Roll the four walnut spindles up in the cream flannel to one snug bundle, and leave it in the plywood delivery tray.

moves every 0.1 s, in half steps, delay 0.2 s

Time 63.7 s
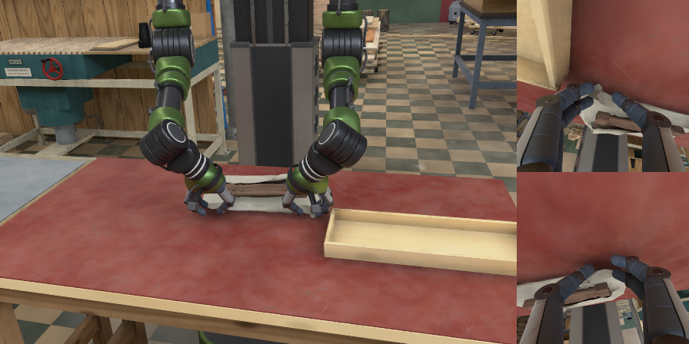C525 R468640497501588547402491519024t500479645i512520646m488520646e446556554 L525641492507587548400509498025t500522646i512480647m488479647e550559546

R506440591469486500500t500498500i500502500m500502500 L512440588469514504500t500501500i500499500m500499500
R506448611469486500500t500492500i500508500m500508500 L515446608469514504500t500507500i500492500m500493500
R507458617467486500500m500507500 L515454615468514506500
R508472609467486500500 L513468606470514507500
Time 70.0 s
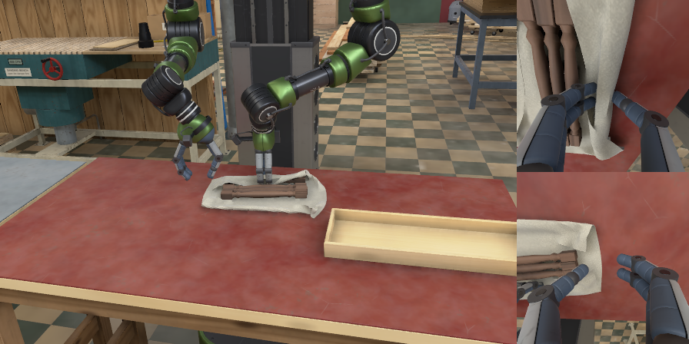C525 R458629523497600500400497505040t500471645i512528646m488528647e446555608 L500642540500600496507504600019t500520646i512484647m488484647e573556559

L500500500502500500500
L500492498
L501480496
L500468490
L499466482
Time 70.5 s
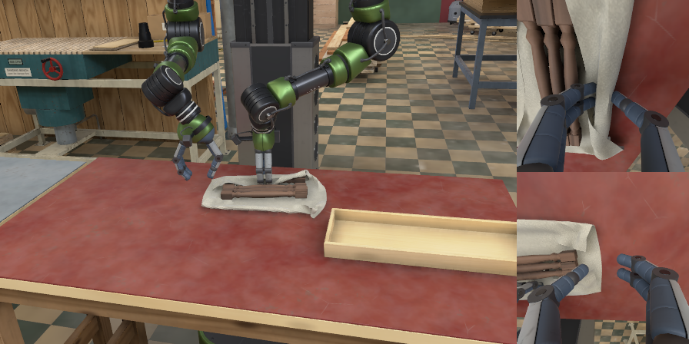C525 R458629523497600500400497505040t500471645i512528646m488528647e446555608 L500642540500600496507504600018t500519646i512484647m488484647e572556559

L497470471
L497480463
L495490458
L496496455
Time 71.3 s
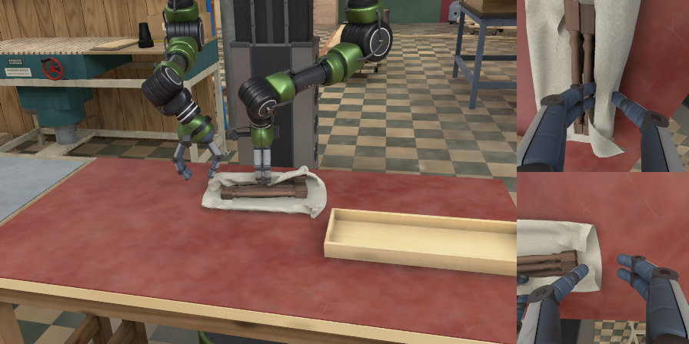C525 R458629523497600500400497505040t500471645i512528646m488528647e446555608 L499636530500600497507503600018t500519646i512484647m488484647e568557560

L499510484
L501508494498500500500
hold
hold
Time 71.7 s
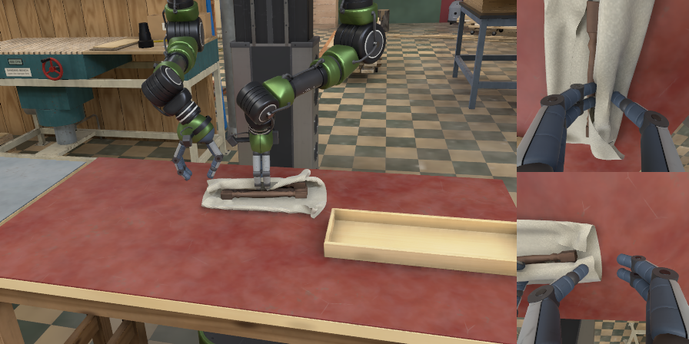C525 R458629523497600500400497505040t500471645i512528646m488528647e446555608 L499637524500600498506502600018t500519646i512484647m488484647e564558559

hold
hold
hold
hold
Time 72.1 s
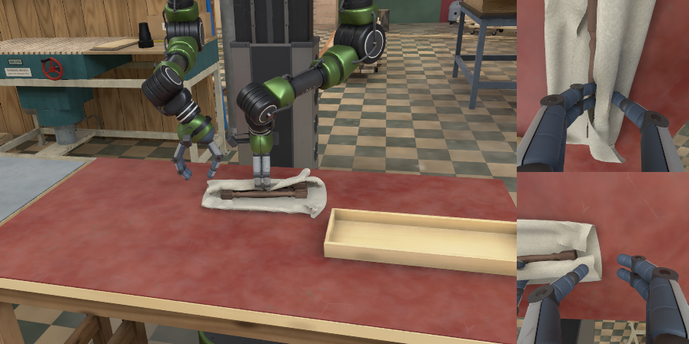C525 R458629523497600500400497505040t500471645i512528646m488528647e446555608 L499637524500600497506503600018t500519646i512484647m488484647e564558559

L500498498
L499498496
L499500494
L499502494m500514495
Lt500486494i500510496m500509496
Lt500496498i500501499m500501499
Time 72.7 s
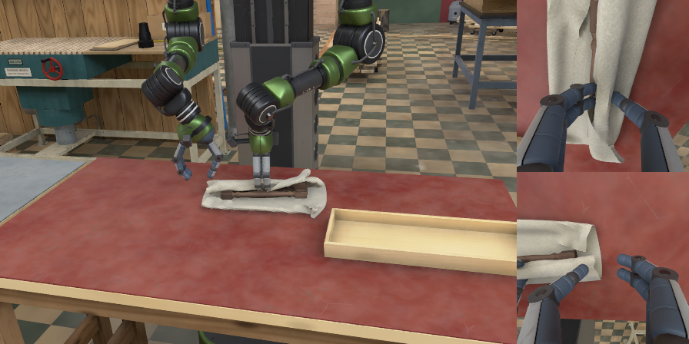C525 R458629523497600500400497505040t500471645i512528646m488528647e446555608 L499637523500600497506503600018t500519646i512484647m488484647e563558559

Lt500503500i500496500m500496500
Lt500504500i500495500m500495500
Lt500504500i500495500m500495500
Li500497500m500497500
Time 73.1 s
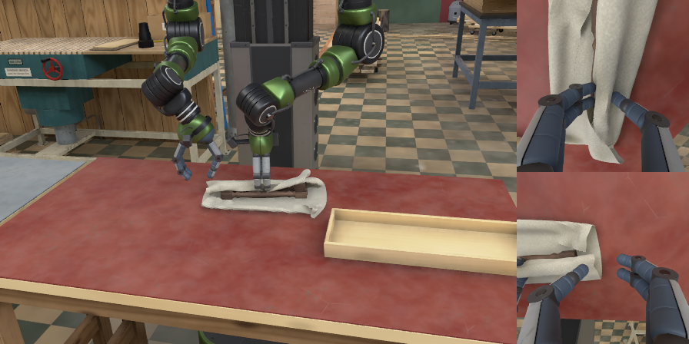C525 R458629523497600500400497505040t500471645i512528646m488528647e446555608 L499638523500600497506503600021t500520645i512482647m488482647e563558559

Li500499500m500499500
hold
L500498500
L500494500
L500486500
L502480500
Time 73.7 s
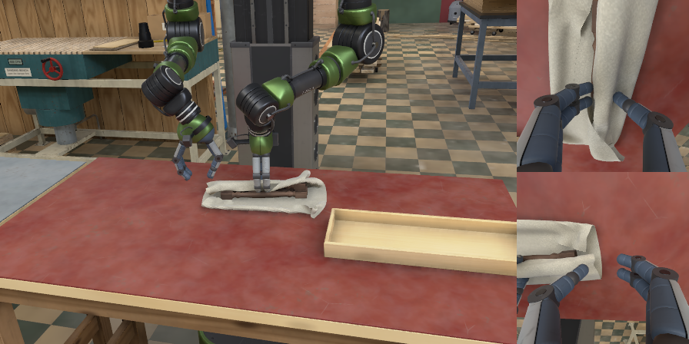C525 R458629523497600500400497505040t500471645i512528646m488528647e446555608 L499637523500600497506503600028t500523645i512478647m488478647e563558559

L504472499500496500500
L507468495500492500500
L514470488500480500500
L520474479500468500500
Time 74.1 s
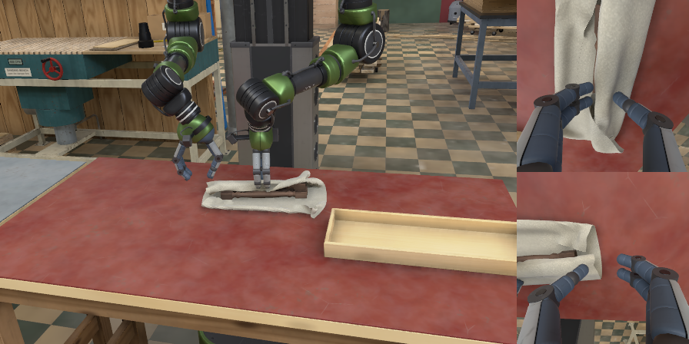C525 R458629523497600500400497505040t500471645i512528646m488528647e446555608 L499634522500600497505503600028t500523645i512478647m488478647e563558559

L527484473500460500500
L529490467500458500500t500504500i500495500m500496500
L530494467500456500500t500506500i500494500m500494500
L531496465500456498500
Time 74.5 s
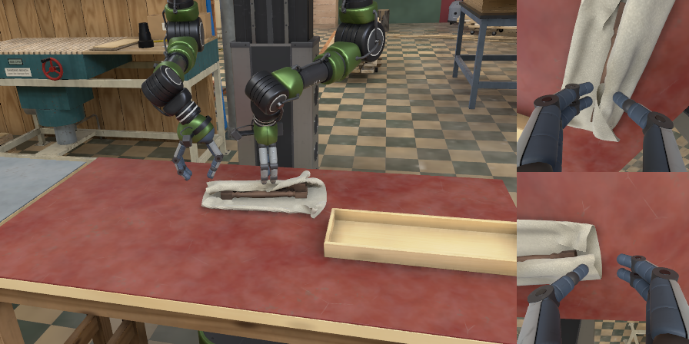C525 R458629523497600500400497505040t500471645i512528646m488528647e446555608 L502630519500600497487503599028t500523645i512478647m488478647e565557562

L532496467500456498500
L531496465500456500500
L531498465500454500500
L531498465498454500500
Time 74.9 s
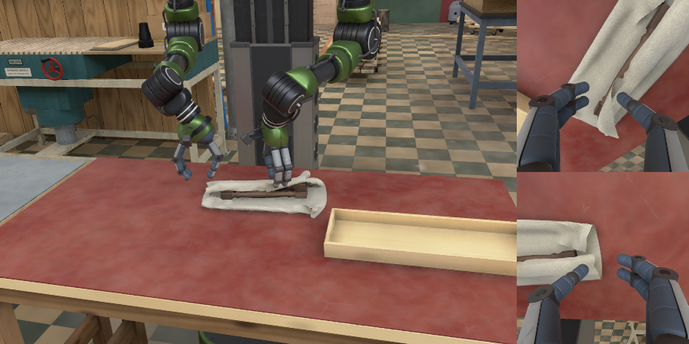C525 R458629523497600500400497505040t500471645i512528646m488528647e446555608 L508629513501600498462503592039t500529645i512472647m488472647e564557566

L532500467498456500500
L532500467498456500500
L534502468500456500500
R502500500 L534504470500456500500
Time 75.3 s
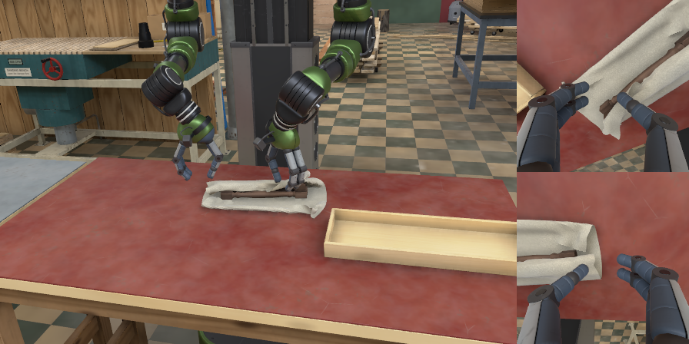C525 R458629523497600500400497505040t500471645i512528646m488528647e446555608 L513629507502600498439503579040t500529645i512472647m488472647e561557569

R509500494 L534504470500456498500
R521502488 L532504469500456498500
R534506480 L532504469500456500500
R542508473 L530504469498456500500
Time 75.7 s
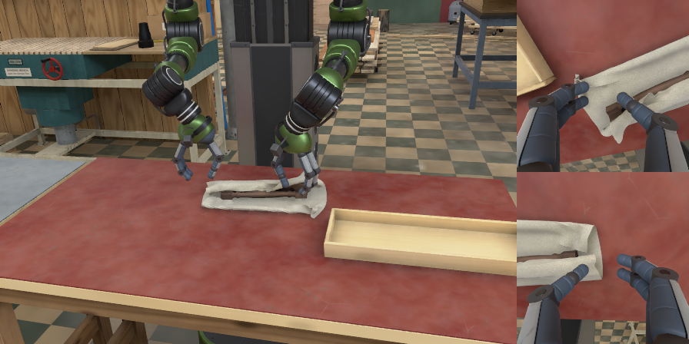C525 R459629522497600500400497505040t500471645i512528646m488528647e446555608 L519630501502600499421503561040t500529645i512472647m488472647e559556571

R539506477 L527504474498456500500
R528504483 L522504480498454500500
R516502491 L515502486500454500500
L510500492500458500500
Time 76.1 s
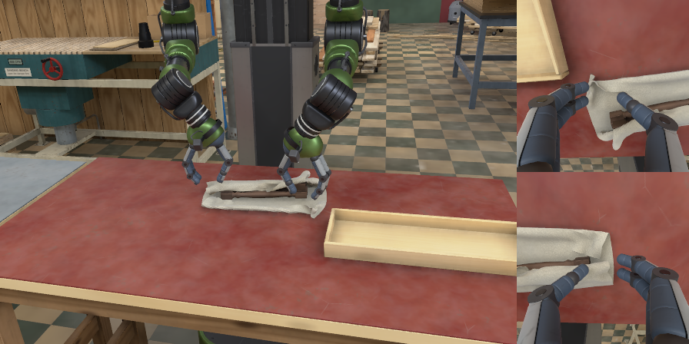C525 R465630518497600500400497505040t500471645i512528646m488528647e443556604 L524631496503600500408503538040t500529645i512472647m488472647e556556572

L505500497500470500500
hold
hold
hold
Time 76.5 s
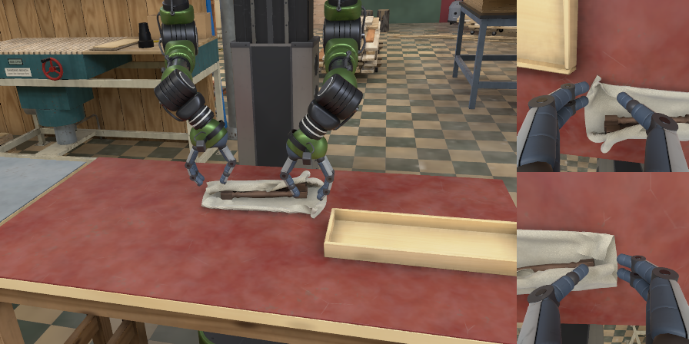C525 R467630517497600500400497505040t500471645i512528646m488528647e442557602 L525631495503600500401502517040t500529645i512472647m488472647e555556574

hold
R500508498500502502500t500501500m500499500 L504508499t500499500i500502500m500502500
R499520496t500506499i500496499m500495499 L509520496498498498500t500494499i500506499m500505499
R498536491500504502500t500501500i500499500m500499500 L511536494498496498500t500498500i500502500m500502500
R496550491500504502500t500506498i500495499m500495499 L514548492t500493498i500506498m500506498
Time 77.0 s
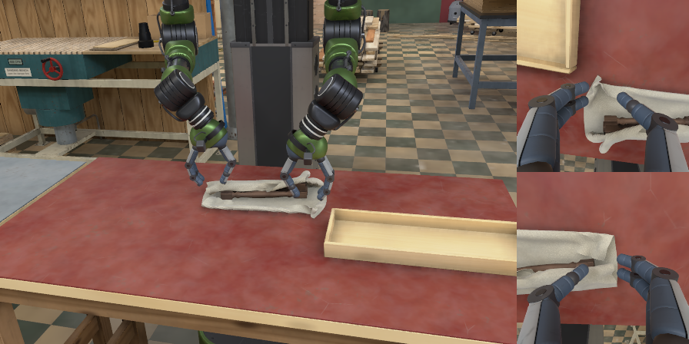C525 R467630517497600500400497505040t500471645i512528646m488528647e442557602 L525631495503600500401503516039t500529645i512472647m488472647e555556575

R498552491500504502500t500500501i500499501m500500501 L511552496498496500500t500501501i500499500m500500501
R499548496500504502500t500504500i500498500m500497500 L507548497t500501501m500499501
R500534500500502502500t500498501i500501501m500501501 L502536498m500498501
R500522502m500501500 L500522500
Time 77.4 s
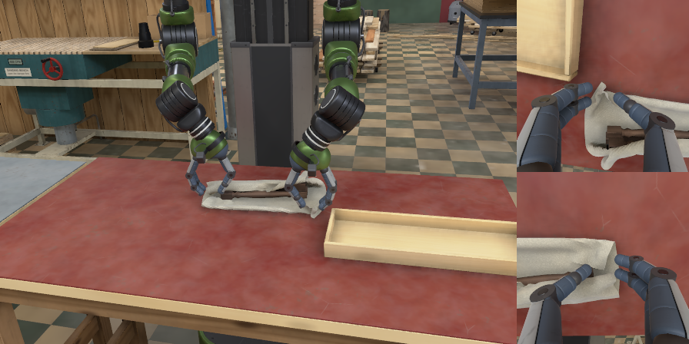C525 R466638516496600500400496508031t500476644i512525646m488524646e443557599 L527638493504600500401504513029t500524644i512477646m488477646e554556573

R500510500 L500510500
hold
L502506500
Lt500502501
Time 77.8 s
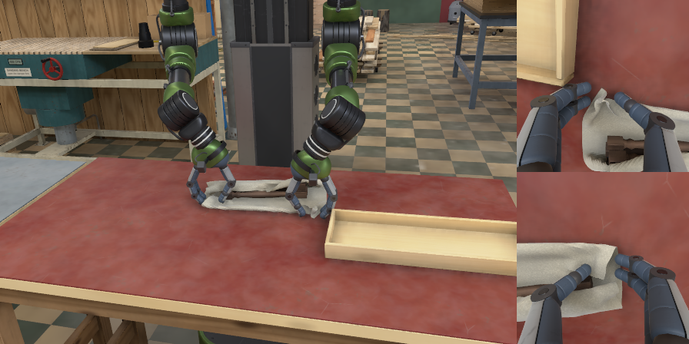C525 R466642516495600500400495508033t500475645i512525647m488525647e443558598 L527643493503600499401503513033t500525645i512475646m488475647e554557572

hold
Rt500498501
R502502500t500504501i500495500m500495500 Lt500496501i500504501m500506500
R504502501 L502508500t500496500i500504500
R508502499t500505500i500495500m500495500 Lt500495500i500505500m500506500
R508504499t500505500i500495500m500495500 L502510500t500495500i500506500m500506500
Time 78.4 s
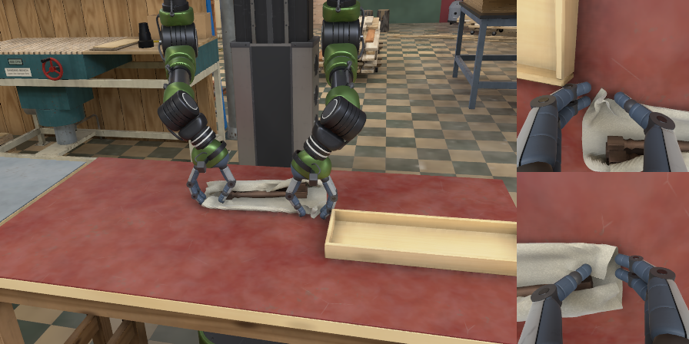C525 R466642516495600500400495508032t500476645i512525647m488524647e443558598 L527643493503600499401503513032t500525645i512476647m488476647e554557571

R510504500t500505500i500495500m500495500 L504510503i500505500m500506500
R510504500t500505500i500495500m500495500 Lt500495500i500505500m500506500
R510504500t500505500i500495500m500495500 L505510505t500495500i500506500m500506500
R510504500t500504500i500495500m500495500 Li500505500m500506500
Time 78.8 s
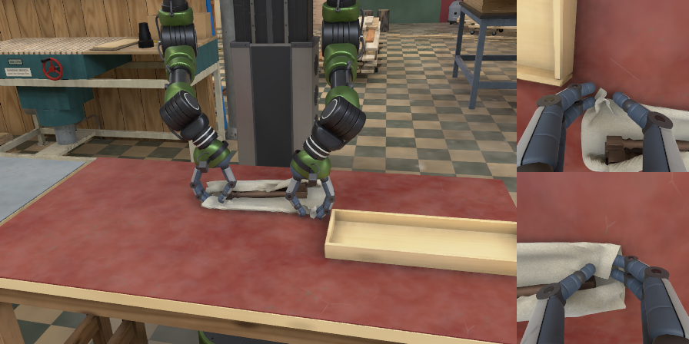C525 R467642515495600500400495508019t500482645i512518647m488518647e442558597 L527643493502600499401502513023t500523645i512482647m488484647e554557571

R510504500t500504501i500495500m500495500 L505512507t500495500i500505500m500506500
R510504500t500504501i500495500m500495500 Lt500499500i500506500m500506500
R508504499t500503501i500494500m500495500 L506512509i500506500m500506500
R505504497t500504501i500494500m500495500 Li500506500m500506500
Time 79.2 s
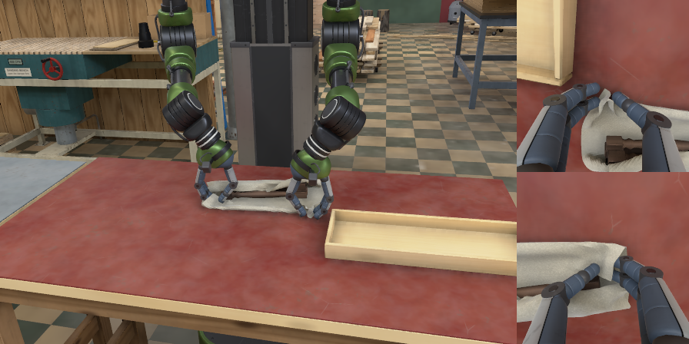C525 R469643515495600500400495508007t500488645i512513647m488512647e442558597 L527643493502600499401502513016t500522646i512488647m488491647e554557572

R501500496t500504501i500494500m500495500 L506508511i500506500m500506500
R498494498t500504501i500494500m500495500 L504502513t500499500i500506499
R496482497t500505500i500494499m500494499 L503488517i500502499m500502499
R497462495t500504498i500496498m500496498 L502468523t500493498i500505497m500505497
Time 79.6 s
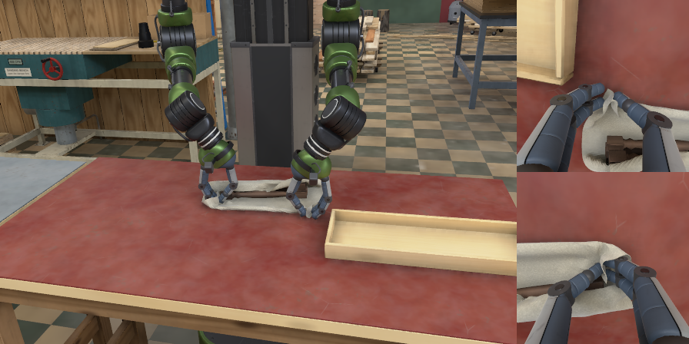C525 R470643515495600500400495508000t500494645i512506647m488507647e442558596 L527643493502600498401502512009t500522645i512494647m488497647e554556572

R495452493t500510495i500491496m500491496 L500454522t500488496i500508496m500509495
R495456495t500516492i500487494m500487494 L498456522t500485494i500510495m500510494
R496470497t500517491i500485493m500486493 L499470516m500508496
hold
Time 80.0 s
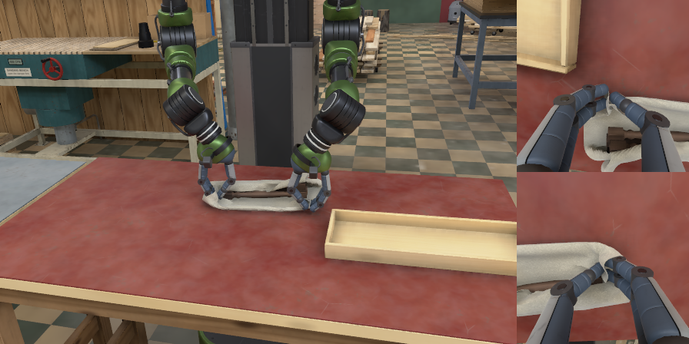C525 R470638514495600500400495508000t500495646i512505647m488505647e442558597 L528639496503600499401503513000t500516644i512501644m488503645e554555576

Rm500486494 L499494504t500491497i500505498
hold
hold
hold
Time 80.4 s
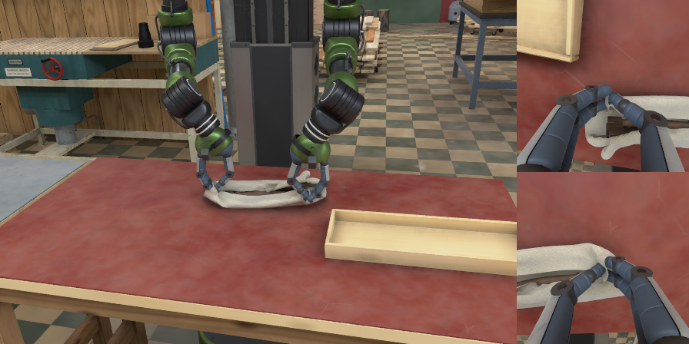C525 R469634513495600500400495508000t500496646i512504647m488505647e442558598 L528635498504600499401504513000t500514643i512503643m488503644e555555579

R501494506494496501500 L500494510494502499500t500490496i500506497
R502486513487494504500 L502486523488506500500
R502476521483490503500 L503476537484510499500
R503470527481490503500 L503470547482510499500
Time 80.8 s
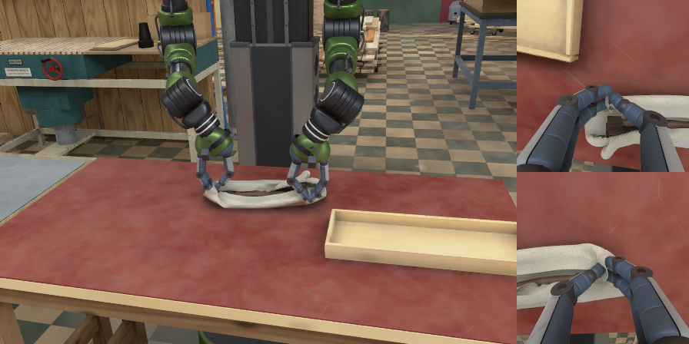C525 R469634513495600500400495508000t500496646i512504647m488504647e442558598 L527635499504600498401504513000t500514643i512503644m488503645e555554579

R502472533481488503500 L504468556482510499500
R503478539481488503500 L503472560480512498500
R504490543483488503500 L503480562480512498500
R504500543481488503500 L505490562482512501500
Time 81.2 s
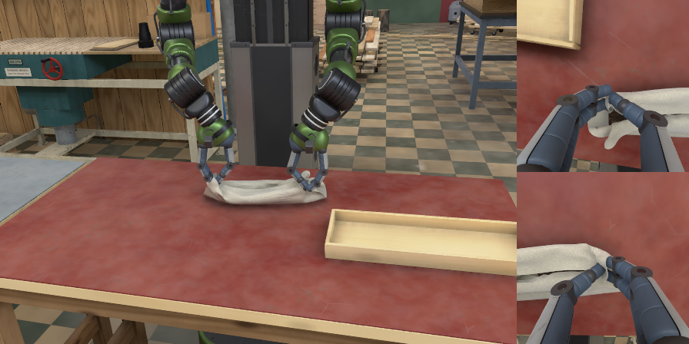C525 R470630517493599489400493503000t500496646i512504647m488504647e439555606 L528630505504599488402506518000t500514643i512504644m488503645e559550590

R506508546481490503500 L505502564482512501500
R504512545481488503500 L505510564482512501500
R504512543481488503500 L503514560482512501500
R503512537482488501500 L504516554482510501500
